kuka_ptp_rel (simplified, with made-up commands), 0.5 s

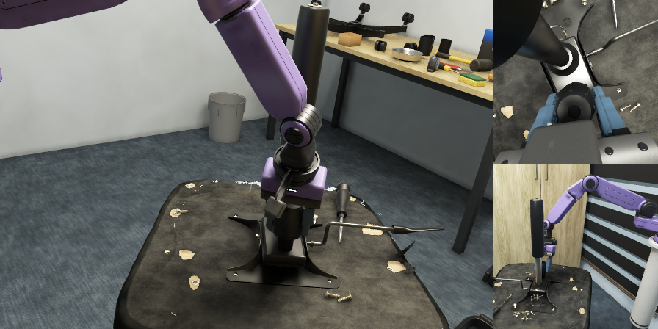R joints 19 -33 67 77 35 35 -103, 574 136 802, 2 34 -94, 100 -4 0, 50. Camera 580 -610 1247, -11 90 -42, 98 16 10

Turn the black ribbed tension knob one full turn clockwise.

PTP_REL {A1 -1.63, A2 -0.74, A3 -4.17, A4 11.19, A5 10.64, A6 -16.24, A7 18.54}
GRIP(37.5)
